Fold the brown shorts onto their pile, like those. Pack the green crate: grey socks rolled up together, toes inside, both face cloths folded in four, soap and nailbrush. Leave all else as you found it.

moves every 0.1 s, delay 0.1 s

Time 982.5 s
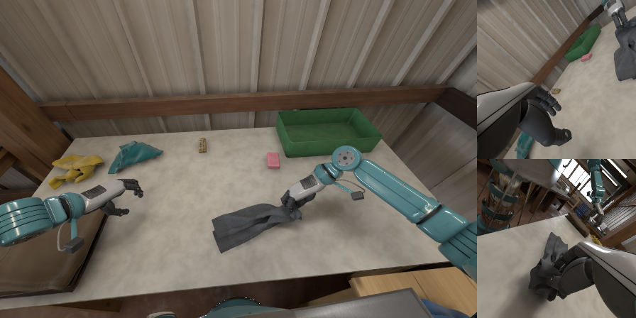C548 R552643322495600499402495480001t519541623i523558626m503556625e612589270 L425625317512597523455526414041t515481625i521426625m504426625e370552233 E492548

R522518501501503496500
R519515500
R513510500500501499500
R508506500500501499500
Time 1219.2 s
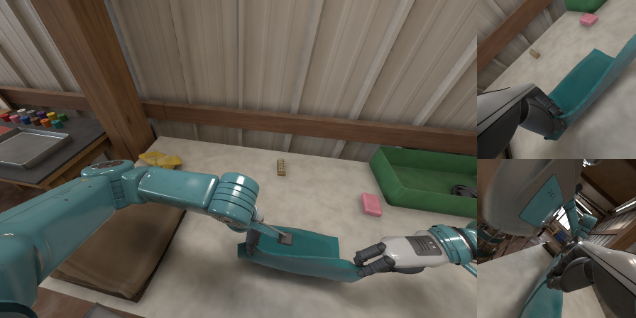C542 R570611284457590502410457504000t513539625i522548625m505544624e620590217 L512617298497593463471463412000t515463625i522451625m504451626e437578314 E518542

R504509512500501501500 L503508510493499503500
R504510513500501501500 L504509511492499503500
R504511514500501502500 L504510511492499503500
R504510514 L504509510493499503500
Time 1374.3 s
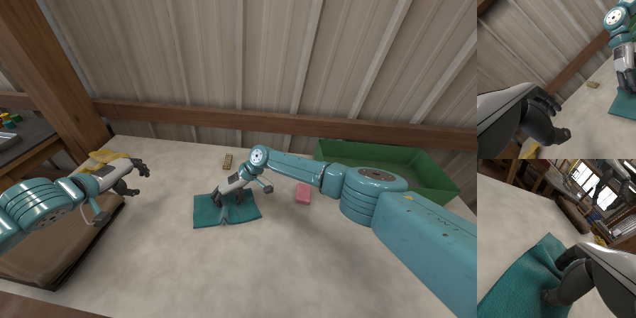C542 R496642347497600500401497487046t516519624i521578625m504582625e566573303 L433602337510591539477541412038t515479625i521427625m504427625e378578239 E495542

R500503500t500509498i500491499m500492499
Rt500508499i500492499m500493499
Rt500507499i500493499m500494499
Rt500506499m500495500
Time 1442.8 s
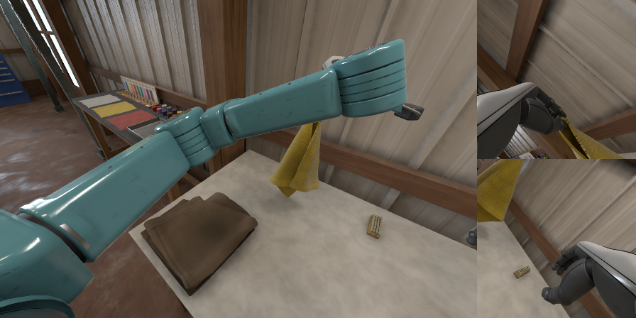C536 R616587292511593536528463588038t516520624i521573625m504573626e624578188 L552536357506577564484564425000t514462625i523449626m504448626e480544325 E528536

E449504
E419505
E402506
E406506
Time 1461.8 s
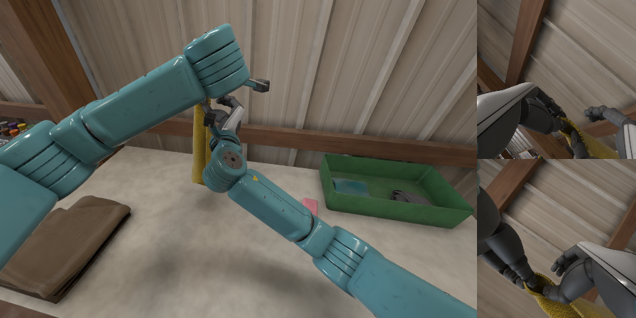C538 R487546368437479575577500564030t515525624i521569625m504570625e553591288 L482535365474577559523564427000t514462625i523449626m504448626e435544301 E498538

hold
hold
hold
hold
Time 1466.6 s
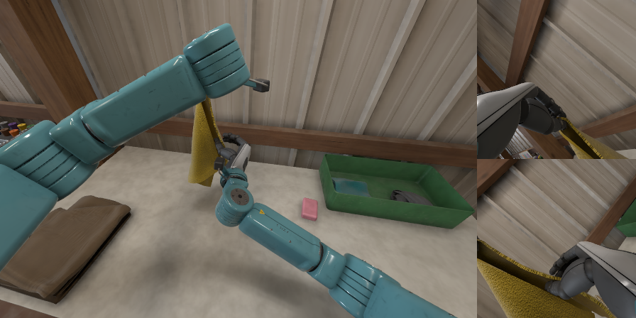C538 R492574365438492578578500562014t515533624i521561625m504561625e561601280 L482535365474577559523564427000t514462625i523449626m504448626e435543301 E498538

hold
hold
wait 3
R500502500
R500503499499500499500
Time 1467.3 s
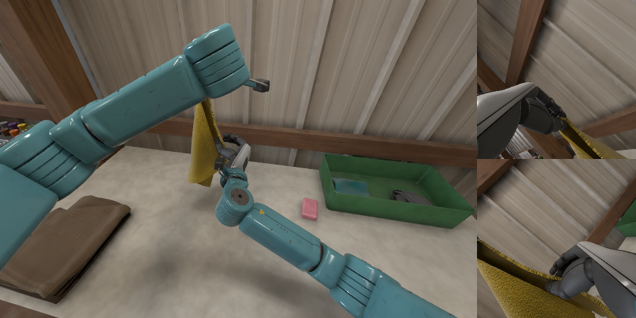C538 R492574366438492578578500562014t515533624i521561625m504561625e561601280 L482535365474577559523564427000t514462625i523449626m504448626e435543301 E498538

R501506499
R501508498498500499500
R501510497498500498500e503501499
R501511497498501498500e504501499
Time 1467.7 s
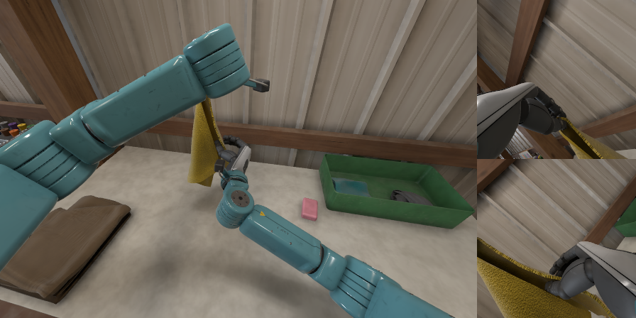C538 R492577365438495578578500562014t515533624i521561625m504561625e561602279 L482535365474577559523564427000t514462625i523449626m504448626e435543301 E498538

R502512497498501498500
R502513497497500498500
R502512497497500498500
R502512497498500498500
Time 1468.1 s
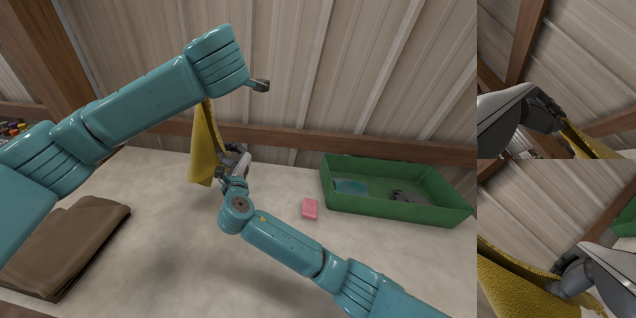C538 R493582364438500579579500562014t515533624i521561625m504561625e563603278 L482535365474577558523564427000t514462625i523449626m504448626e435543301 E498538

R501512496498500498500
R501512496498500498500
R501512496498500499500
R501512496498500499500
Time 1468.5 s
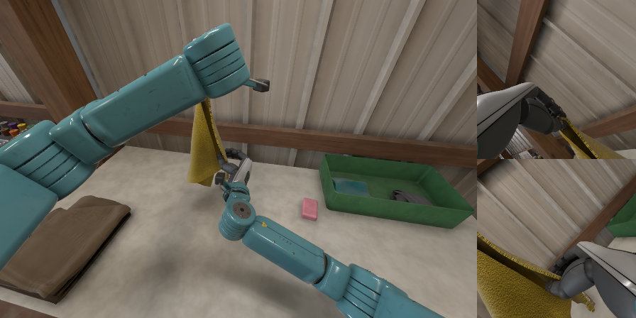C538 R493587362439504579579500562014t515533624i521561625m504561625e563605276 L482535365474577559523564427000t514462625i523449626m504448626e435543301 E498538

R501510497498500499500
R501508497498500498500
R501506498
R501505499
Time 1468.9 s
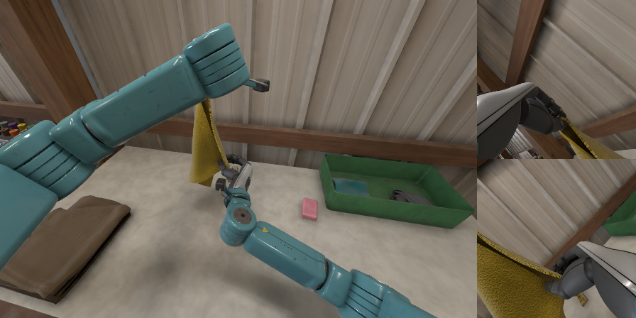C538 R494591361439507579579500562014t515533624i521561625m504561625e564606274 L482535365474577559523564427000t514462625i523449626m504448626e435543301 E498538

hold
hold
hold
hold
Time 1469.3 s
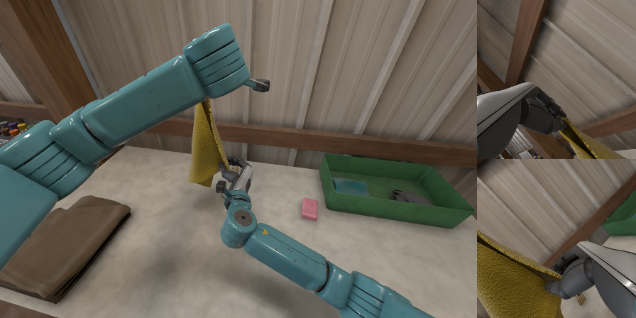C538 R494592360439507579579500562014t515533624i521561625m504561625e564606274 L482535365474577559523564427000t514462625i523449626m504448626e435543301 E498538

hold
hold
hold
hold
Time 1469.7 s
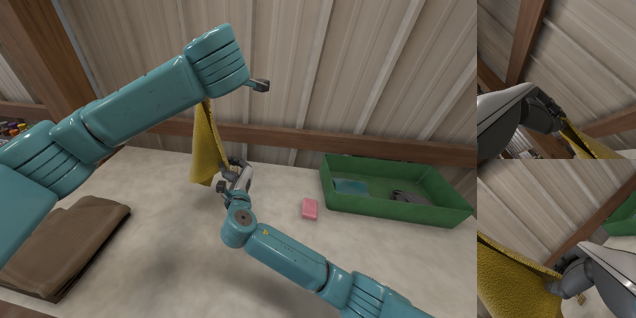C538 R494592360439507579579500562014t515533624i521561625m504561625e564606274 L482535365474577559523564427000t514462625i523449626m504448626e435543301 E498538

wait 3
R500500499e502498502
R500500497
R501501495
R502502494
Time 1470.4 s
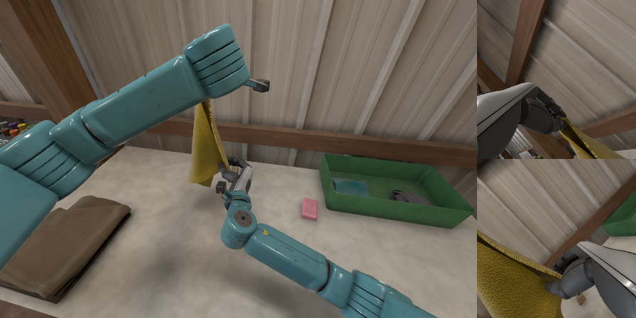C538 R494593359439507579579500562014t515533624i521561625m504561625e565606274 L482535365474577559523564427000t514462625i523449626m504448626e435544301 E498538

R502502493
R502501492
R502501491
R502502491
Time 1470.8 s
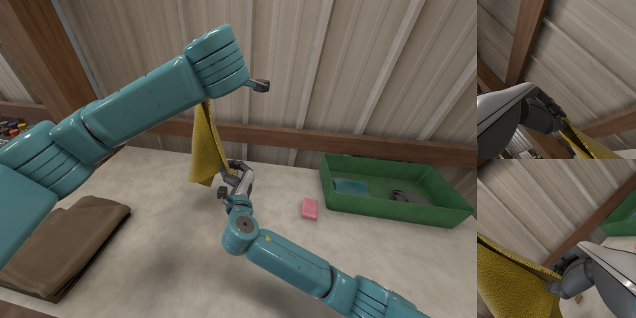C538 R495593356439507579579500562014t515533624i521561625m504561625e566607272 L482535365474577558523564427000t514462625i523449626m504448626e435544301 E498538

R502502492
R502501493
R502501495
R501501497
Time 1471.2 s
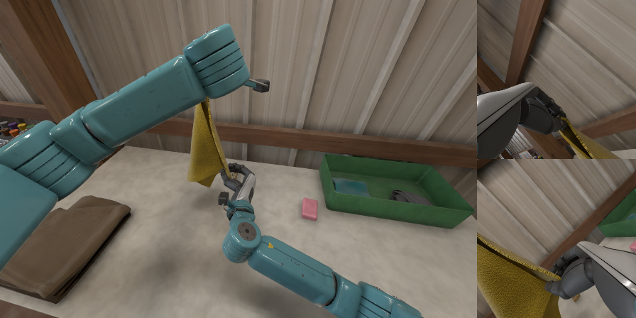C538 R496594353439507579579500562014t515533624i521561625m504561625e568608270 L482535365474577559523564427000t514462625i523449626m504448626e435544301 E498538

hold
hold
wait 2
R501500497t500498500i500502500m500502500
R502500495
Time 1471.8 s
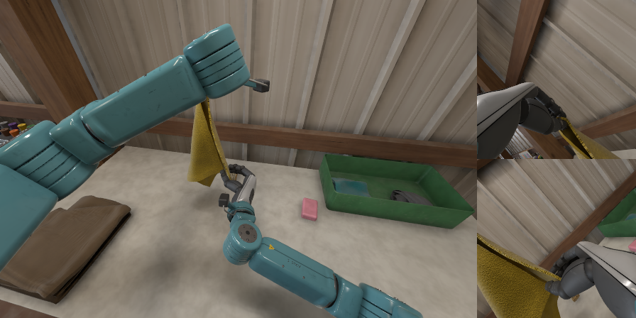C538 R496594353439507579579500562014t515532624i521562625m504562625e568609269 L482535365474577559523564427000t514462625i523449626m504448626e435544301 E498538

R503501493
R503500494500500501500
R502500496
Re502499502
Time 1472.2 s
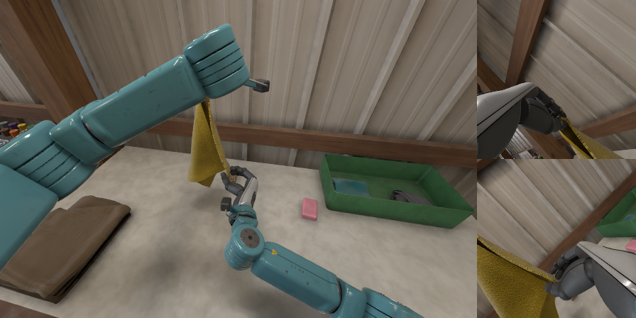C538 R497594350438507579579500562017t515531624i521563625m504563625e569609268 L482535365474577559523564427000t514462625i523449626m504448626e435544301 E498538

hold
hold
hold
hold
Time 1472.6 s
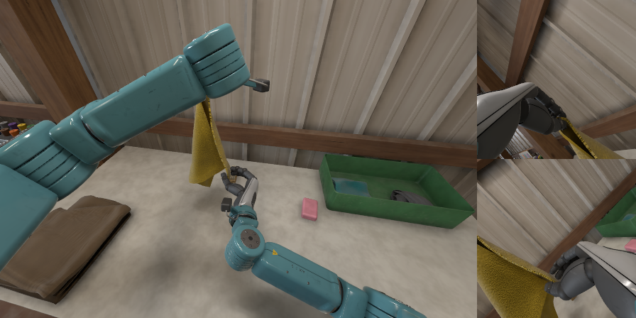C538 R497594350438507579579501562017t515531624i521563625m504563625e569609268 L482535365473577559523564427000t514462625i523449626m504448626e435543301 E498538

hold
hold
hold
hold
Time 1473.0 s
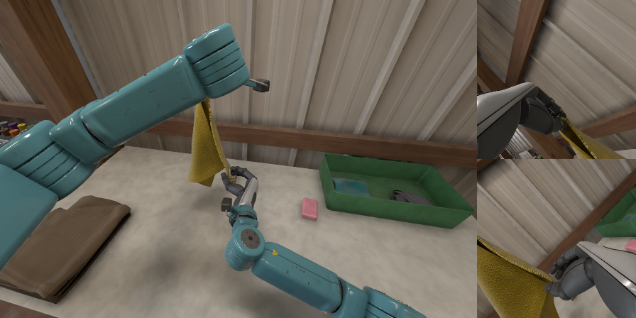C538 R497594350439507579579500562017t515531624i521563625m504563625e569609269 L482535365474577559523564427000t514462625i523449626m504448626e435543301 E498538

hold
hold
hold
hold
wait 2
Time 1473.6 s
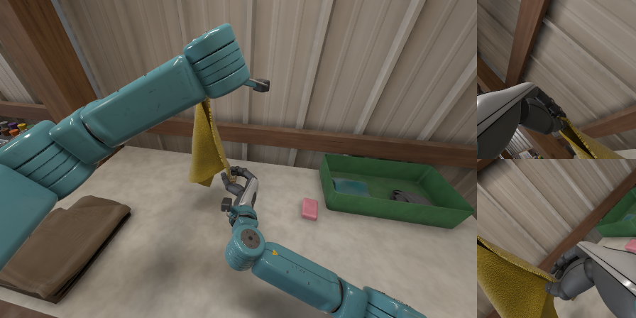C538 R497594350438507579579500562017t515531624i521563625m504563625e569609269 L482535365474577559523564427000t514462625i523449626m504448626e435543301 E498538

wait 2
R499500501
R498500503
R498500504
R499500503
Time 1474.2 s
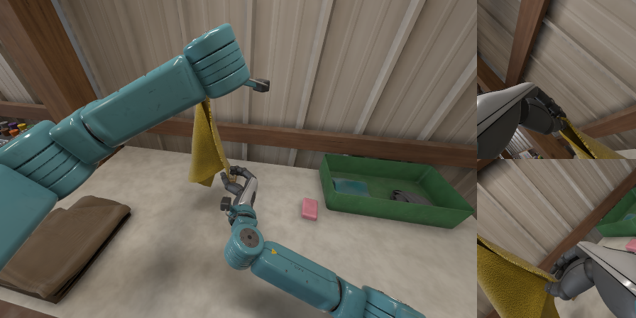C538 R497594351439507579579500562017t515531624i521563625m504563625e569609269 L482535365474577559523564427000t514462625i523449626m504448626e435543301 E498538

R499500501
hold
hold
Rt500504500i500498500m500497500
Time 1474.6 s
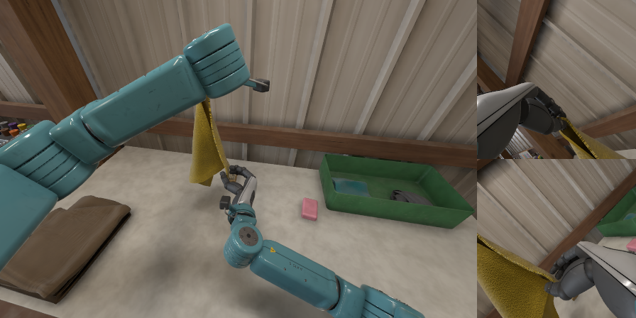C538 R496594351438507579579500562017t515531624i521563625m504563625e568609269 L482535365474577559523564427000t514462625i523449626m504448626e435544301 E498538

Rt500506500i500495500m500495500
Rm500495500
Rt500505500i500495500m500495500
Rt500505500i500495500m500495500
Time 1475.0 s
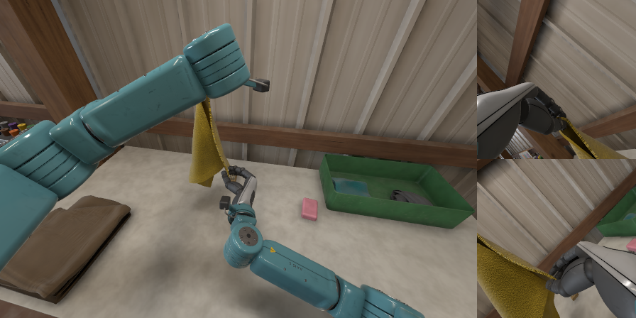C538 R496594351438507579579500562008t515536625i521559625m504558625e568609269 L482535365474577559523564427000t514462625i523449626m504448626e435543301 E498538

Rt500505500i500495500m500495500
Rt500505500i500495500m500494500
Rt500507499i500494499m500494499
Rt500506500i500493499m500493499
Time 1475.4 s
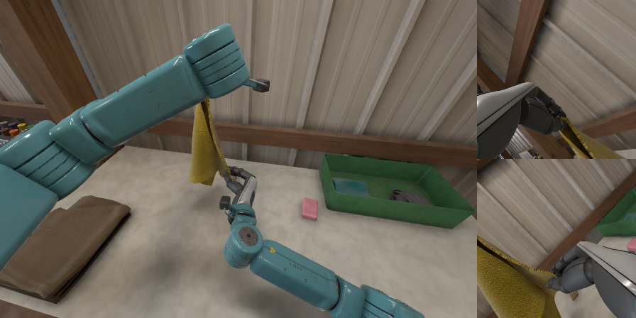C538 R496594351438507579579500562002t515538626i521555626m504554627e568609269 L482535365474577559523564427000t514462625i523449626m504448626e435543301 E498538

Rt500504498i500492498m500493498
Rt500509497i499494498m501496498
Rt500514495i499492497m501495497
Rt500519494i498491496m501495497
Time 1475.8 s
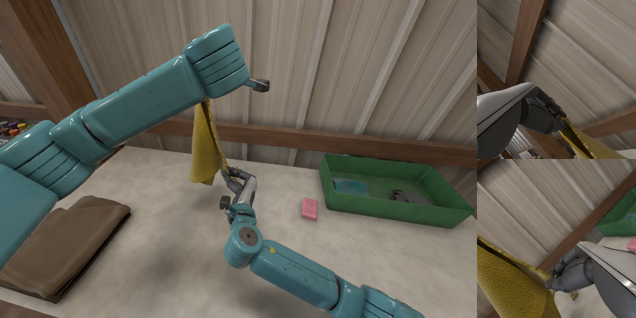C538 R496594351438507579579500562000t516537626i522552626m504550626e568609269 L482535365474577559523564427000t514462625i523449626m504448626e435543301 E498538

hold
hold
Rt500517495m500496498
hold
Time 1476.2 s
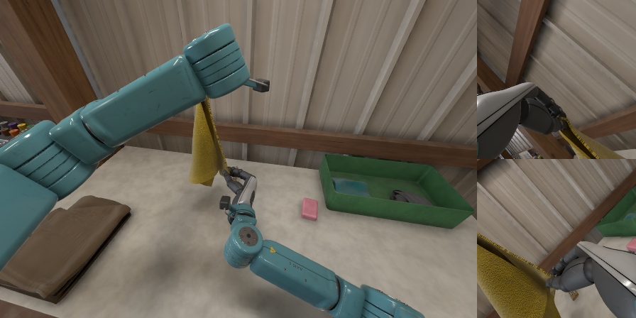C538 R496594351438507579579500562000t516539626i521553626m504549625e568609269 L482535365474577559523564427000t514462625i523449626m504448626e435543301 E498538

hold
hold
hold
hold
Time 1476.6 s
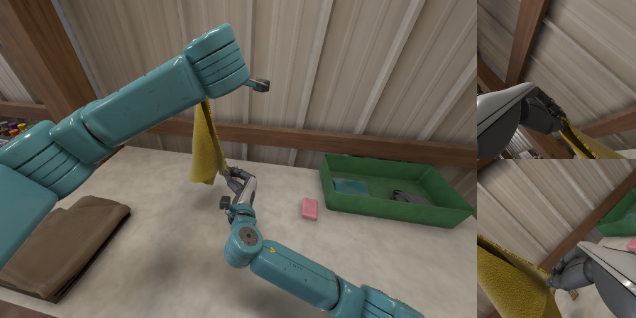C538 R496594351438507579579500562000t516539626i521554626m504549625e568609269 L482535365474577559523564427000t514462625i523449626m504448626e435543301 E498538

hold
hold
hold
hold
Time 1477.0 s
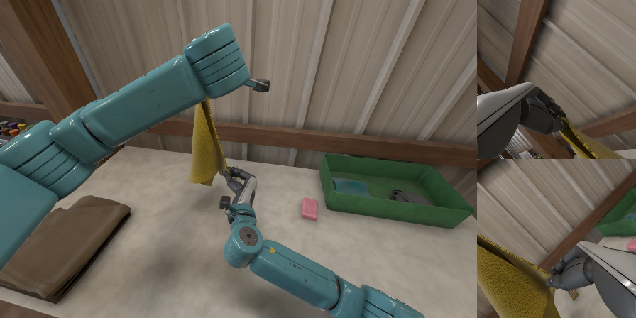C538 R496594351438507579579500562000t516539626i521554626m504549625e568609269 L482535365474577559523564427000t514462625i523449626m504448626e435543301 E498538

hold
R502500500499500499500 L499500499500501500500
R504499499498498497500 L499501498500502499500
R507497498497496495500 L498502496499503498500
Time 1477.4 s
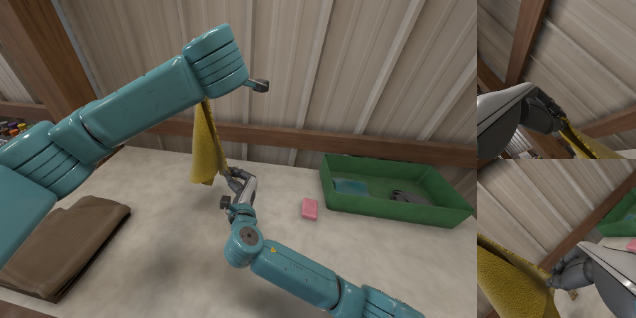C538 R497594351438509578578500562000t516539626i521554626m504549625e570609269 L482535364475577559523564426000t514462625i523449626m504448626e434544301 E498538

R510496498496495492500 L496503494499505497500
R512494497495494490500 L495505492499506497500
R514494497494493489500 L494506491498507497500
R515494496493492489500e527487510 L495505490498507496500
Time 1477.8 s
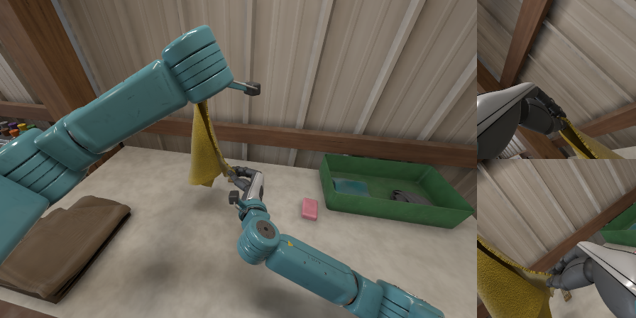C538 R502593350434523571572495569000t516539626i521554626m504549625e578606271 L480537361483579559519562424000t514462625i523449626m504448626e429547300 E498538

R515494496493492489500e526484511 L494505490499507496500
R514494496493492489500 L494505491499507496500
R514493496494492489500 L494505491498507497500
R514493496494492488500 L495506490498508497500
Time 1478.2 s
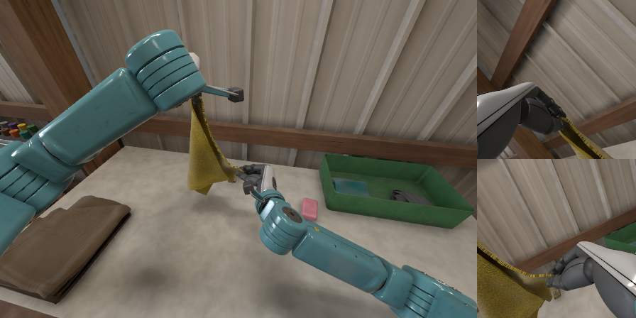C538 R508591348431540560562491578000t516539626i521554626m504549625e589600275 L478539357493580559514559421000t514462625i523449626m504448626e422551298 E498538

R514493496495492488500 L495507490498507496500
R513493495496491488500 L494507490498507496500
R513492495496491489500 L494508489497507497500
R513491495498491489500 L495509489497507497500
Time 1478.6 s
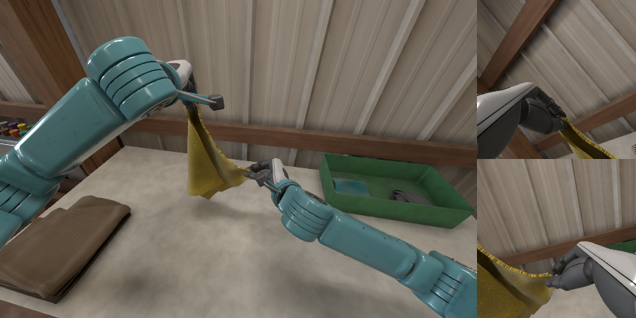C538 R513588345432555549550486585000t516539626i521554626m504549625e598592278 L476543353504582557508556418000t514462625i523449626m504448626e415556295 E498538

R513491495499490489500e522477504 L495510489497507497500
R513492495499490488500e522476503 L495511489496507497500
R512491494499490488500e520476503 L494510489496506497500
R511491494500490489500 L494511489496506497500
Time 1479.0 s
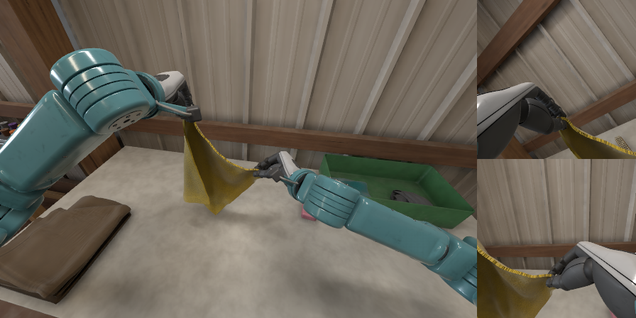C538 R519585342437567538535480592000t516540626i521554626m504549625e606582279 L474547348513585552503552414000t514462625i523449626m504448626e409560291 E498538

R511491494500490489500 L494512489496507497500
R511491495500489489500 L495511489497507497500
R510490495500489489500 L495512489496506497500e483507487
R509488494501490489500 L495514489495506497500
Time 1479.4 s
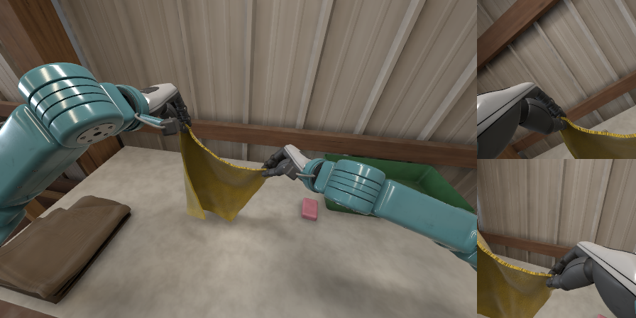C538 R524582340443577529517476596000t516540626i521554626m504548625e613574279 L472552343521586546496547412000t514462625i523449626m504448626e402564286 E498538

R508487494502490489500 L495517489494506497500
R507486495502490489500 L495518489494506497500
R507485495502489489500 L495519489494506497500
R506484495503489490500 L495520489494506497500
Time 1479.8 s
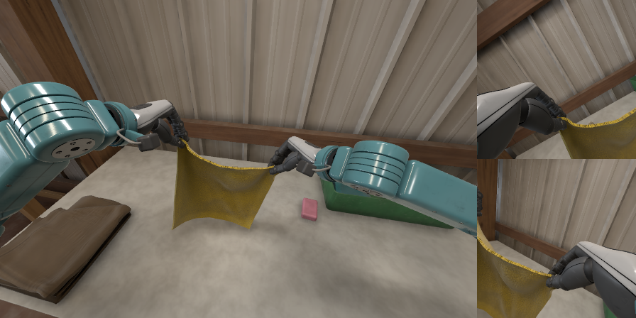C538 R527576337452584524498472596000t516540626i521554626m504548625e617566279 L471560338529589536491540409000t515462625i523449626m504448626e396568280 E498538

R505485495503490490500 L496520489493506497500
R505486495503491491500 L496518490494505498500m500505498
R504488496502492492500 L497515491495504498500
R503491497501494494500 L498511494496503499500
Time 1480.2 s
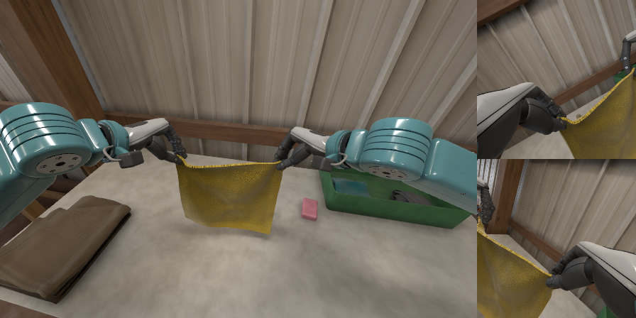C538 R529571335460589522481469593000t516540626i521554626m504548625e619560279 L469567333534590526485533407000t515463625i523449626m504449626e392572274 E498538

R502495498501496496500 L499507496497502499500
hold
hold
hold
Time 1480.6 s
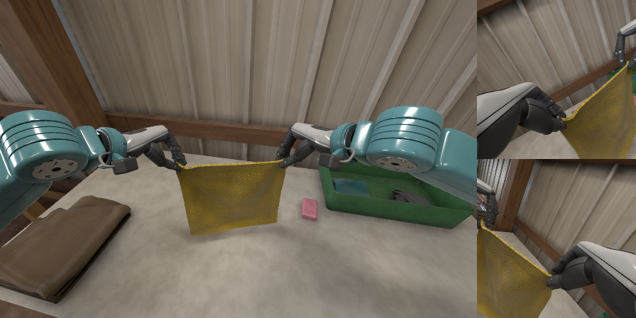C538 R530569334463590521477469592000t516540626i521554626m504548625e619559279 L469569332536591523484531406000t515463626i523449626m504449626e391572272 E498538

R500500500
hold
hold
hold
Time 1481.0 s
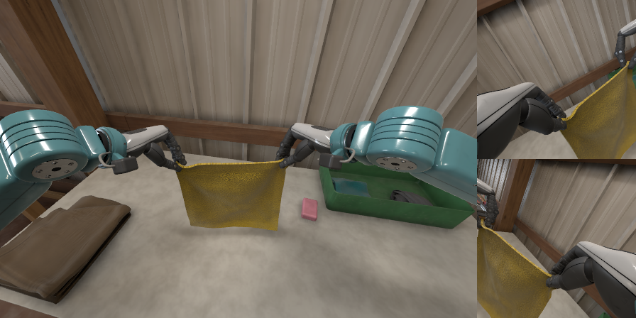C538 R530569334463590521477469592000t516540626i521554626m504548625e619559279 L469569332535591523484531406000t515463626i523449626m504449626e391572272 E498538

hold
hold
hold
hold
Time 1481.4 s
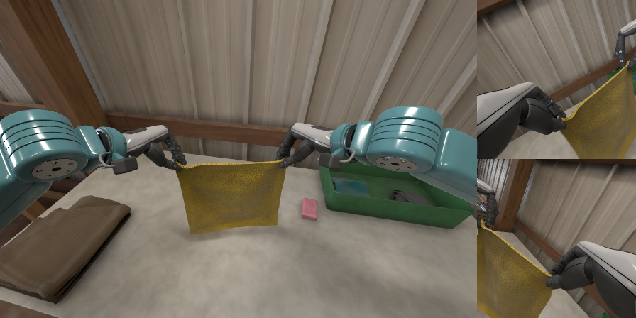C538 R530569334463590521477469592000t516540626i521554626m504548625e619559279 L469569332535591523484531406000t515463626i523449626m504449626e391572272 E498538

hold
hold
hold
hold
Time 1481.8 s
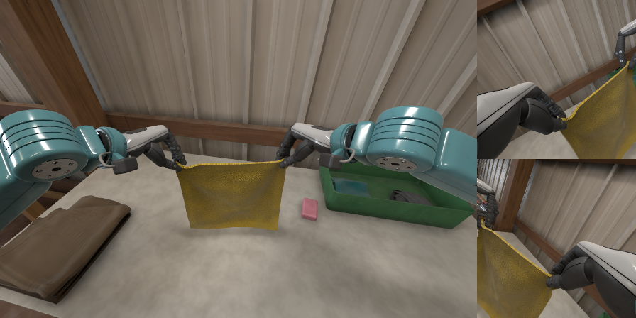C538 R530569334463590521477469592000t516540626i521554626m504548625e619559279 L469569332535591523484531406000t515463626i523449626m504449626e391572272 E498538

hold
hold
hold
hold
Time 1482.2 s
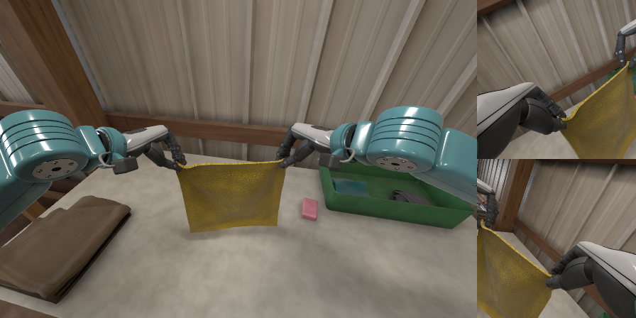C538 R530569334463590521477469592000t516540626i521554626m504548625e619559279 L469569332535591523484531406000t515463626i523449626m504449626e391572272 E498538

R500501499 L499502499
R501504498499500499500 L499504498
R501508496499500498500 L500508496499500500500
R501512494499501497500 L500512495498500501500
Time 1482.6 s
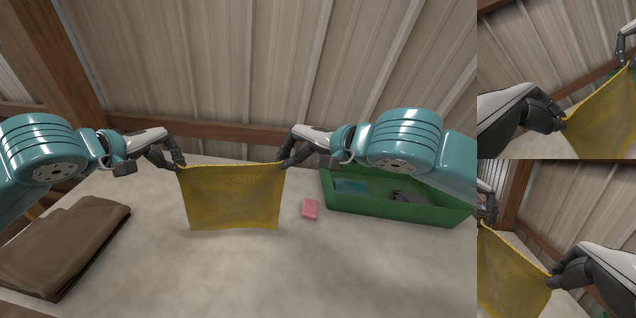C538 R530571334464591520477470593000t516540626i521554626m504548625e619559279 L469571331535591523484530406000t515463626i523449626m504449626e390573271 E498538

R500515495498501497500 L499516496497500501500
R500517498498501497500 L499518499
R500518503497501497500 L499518503498500500500
R500518508498501497500e496502504 L499518507497500501500
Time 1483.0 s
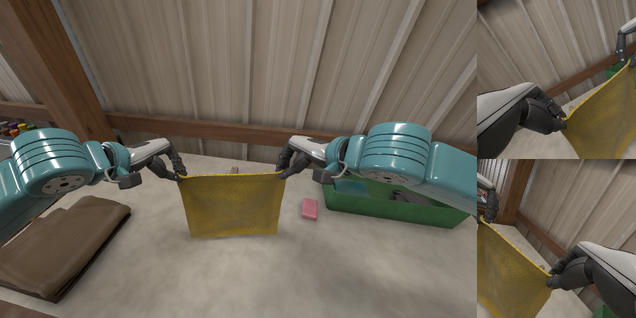C538 R530577332468593519477473594000t516540626i521554626m504548625e619561279 L469577330535592520483527405000t515463626i523449626m504449626e390575269 E498538

R499516512498500497500 L499516511497501501500
R499514514499500497500 L500514514498501500500
R499512515499500497500 L499513516498501500500
R500512515499501498500 L499512516
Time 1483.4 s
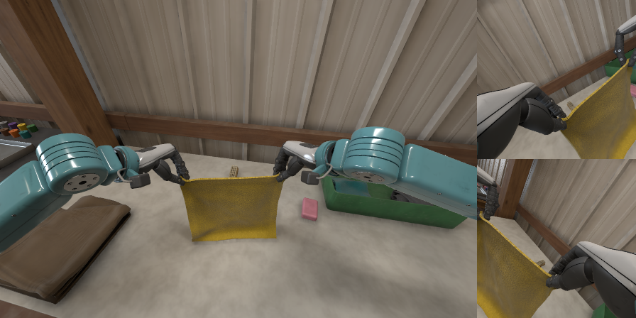C538 R530584338473595516476477594000t516540626i521554626m504548625e616562281 L468584336534593516482523404000t515463626i523449626m504449626e391577269 E498538

R500512516499501498500 L499512516499500501500
R499512516 L500512516499500501500
R499512516499500499500 L500512516499501500500
R499513515499500499500 L499512516499501500500
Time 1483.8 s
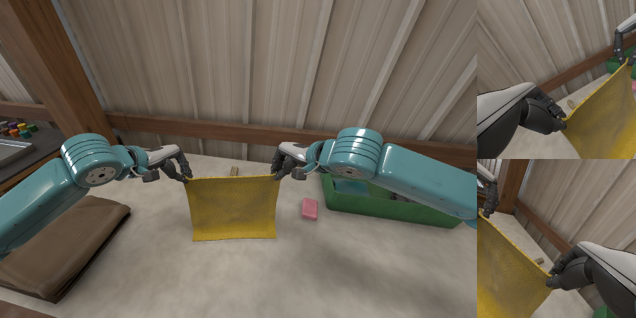C538 R530589345475596515476479595000t516540626i521554626m504548625e613564284 L468589343534593514481521404000t515463626i523449626m504449626e394579271 E498538

R500513515 L499513515
R500513515500500499500 L499513515500500501500e504500503
R500514514 L499513514500500501500
R499514514 L499513514
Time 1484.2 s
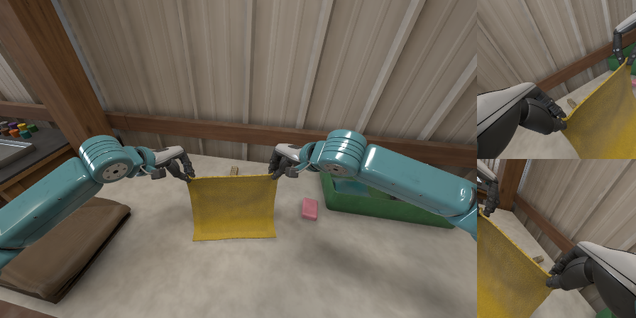C538 R530595351476596514476480595000t516540626i521554626m504548625e610566285 L468595349533594513480520404000t515463626i523449626m504449626e396580273 E498538

R499514514500500499500 L500514514
R500513515 L500514515499501501500
R500513514 L499513515
R499514514499500500500 L500513514
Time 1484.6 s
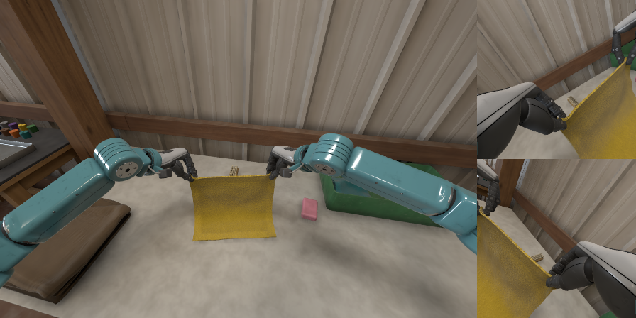C538 R530601357477596514476481595000t516540626i521554626m504548625e607569287 L468601355532594512479519404000t515463626i523449626m504449626e399581275 E498538

R499514514499501499500 L499514514500500501500
R499514515 L499514514
R500513515 L499513515
R500513514 L500513515500500501500
